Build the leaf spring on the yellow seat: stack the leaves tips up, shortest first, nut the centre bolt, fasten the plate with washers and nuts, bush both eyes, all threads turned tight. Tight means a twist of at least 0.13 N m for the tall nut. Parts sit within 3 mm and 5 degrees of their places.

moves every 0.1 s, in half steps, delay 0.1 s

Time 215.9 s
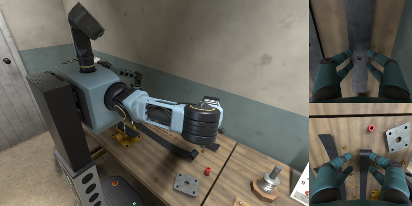C531 R564643399500600500434500425038t519473631i519527631m481527631r481473631e532563334 L467678560500600500566500575030t519521631i519475631m481475631r481521631e411594517

hold
hold
hold
L496496499
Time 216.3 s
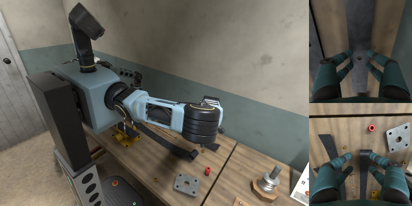C531 R564643399500600500434500425038t519473631i519527631m481527631r481473631e532563334 L466678560500600500566500575030t519521631i519475631m481475631r481521631e410593517

R496488499e502496501 L496486499e504486499
R496472499e502480501 L498470499e504470499
R496452499e500464500 L498450499e502454501
R497440497e500454500 L499436497e499446502
R497442497e502454501 L498434495e499444502
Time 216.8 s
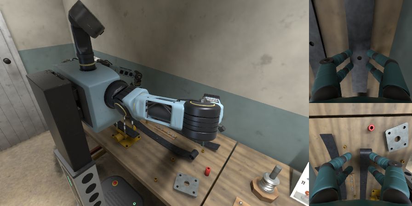C531 R564640399500600500434500425038t519473631i519527631m481527631r481473631e531560334 L466675560500600500566500575030t519521631i519475631m481475631r481521631e410590518

R499450497e504458501 L497440497e503448499
R499466497e506468502 L496456499e508460496
L498476499
hold
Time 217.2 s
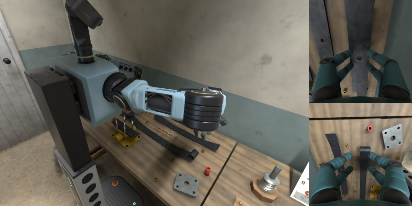C531 R564632399500600500434500425038t519473631i519527631m481527631r481473631e531552333 L466666560500600500566500575030t519521631i519475631m481475631r481521631e409581518

hold
hold
L498490495
L496478486
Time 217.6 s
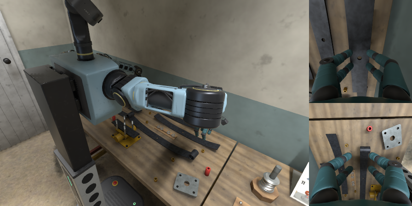C531 R564631399500600500434500425038t519473631i519527631m481527631r481473631e531550334 L466666560499600500566501575030t519521631i519475631m481475631r481521631e410580518

L495466471
L492452438
L491446406
L488444377
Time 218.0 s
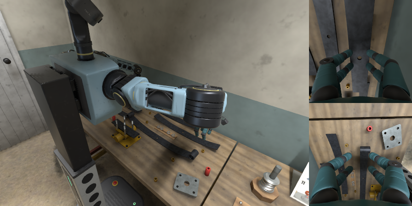C531 R564631399500600500434500425038t519473631i519527631m481527631r481473631e531550334 L466662556500600500566500575030t519521631i519475631m481475631r481521631e405577519

L486446364
L486448357
L487450356498500499500
L487452354
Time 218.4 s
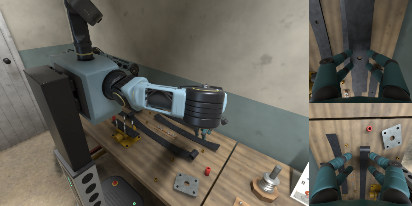C531 R564631399500600500434500425038t519473631i519527631m481527631r481473631e531550334 L465653534500600501566499576030t519521631i519475631m481475631r481521631e395571522

L487454354
L487452354e502480501
L487454354e513482500
L487454354e523482500
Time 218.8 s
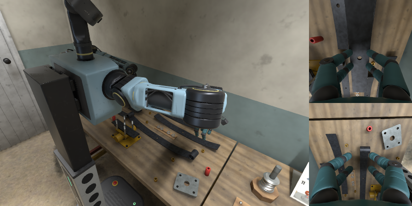C531 R564631399500600500434500425038t519473631i519527631m481527631r481473631e531551334 L463647514500600501565499576030t519521631i519475631m481475631r481521631e391568522

L486456353e532488499
L486458353e546488497
L486462353
L486470351
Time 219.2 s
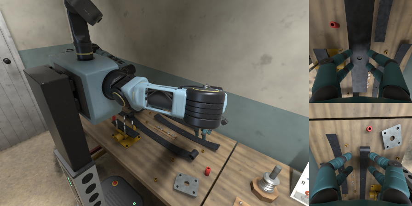C531 R564631399500600500434500425038t519473631i519527631m481527631r481473631e532551334 L462640488500600501565499576030t519521631i519475631m481475631r481521631e395565522

L486476353
L485488359
L486496370
L487504385
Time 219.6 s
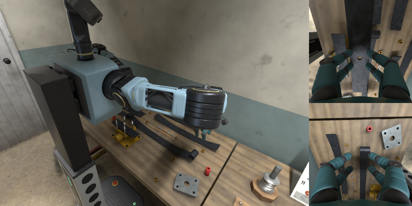C531 R564631399500600500434500425038t519473631i519527631m481527631r481473631e532551334 L460637468500600501565499576030t519521631i519475631m481475631r481521631e407565520

L488508401498500499500
L488510418
L489510435
L492508451
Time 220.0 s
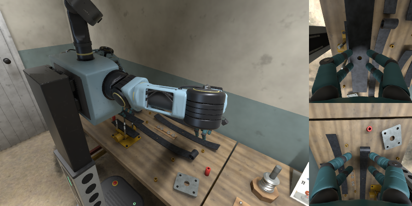C531 R564631399500600500434500425038t519473631i519527631m481527631r481473631e532551334 L459639451500600501565499576030t519521631i519475631m481475631r481521631e420569515

L493506466
L494504475
L494502481
L495500485
